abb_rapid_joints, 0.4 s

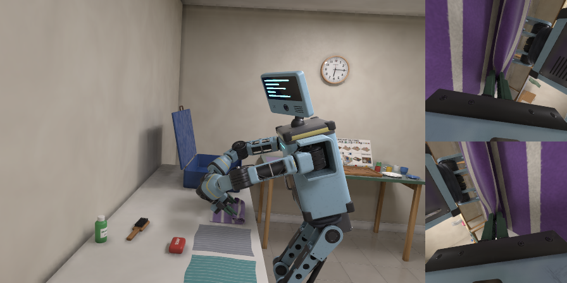R joints 97 10 -117 61 -48 96 -47, 381 -95 33, -80 -1 -60, 60 1 -80, 5. L joints 91 12 -106 62 125 -99 -41, 375 84 33, -81 -2 -59, -59 -1 81, 7. Torso joints 463. Base. Camera 386 1621 662, 8 -98 -16, -99 -9 6
T_ROB_R: MoveAbsJ [96.6,10.5,-116.6,61.0,-47.6,96.3,-47.1], vmax, fine, tool0;
T_ROB_R: g_MoveTo 4.8;
T_ROB_L: MoveAbsJ [91.4,11.9,-106.1,61.7,125.2,-99.4,-41.3], vmax, fine, tool0;
T_ROB_L: g_MoveTo 7.0;
Set_torso [462.6];
Set_base [0.0,0.0,0.0];

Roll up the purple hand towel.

T_ROB_R: MoveAbsJ [96.6,10.5,-116.5,61.2,-47.5,96.4,-47.0], vmax, fine, tool0;
T_ROB_R: g_MoveTo 0.0;
T_ROB_L: MoveAbsJ [91.7,11.9,-106.6,61.8,125.8,-99.3,-41.4], vmax, fine, tool0;
T_ROB_L: g_MoveTo 0.1;
Set_base [-0.1,0.0,0.0];
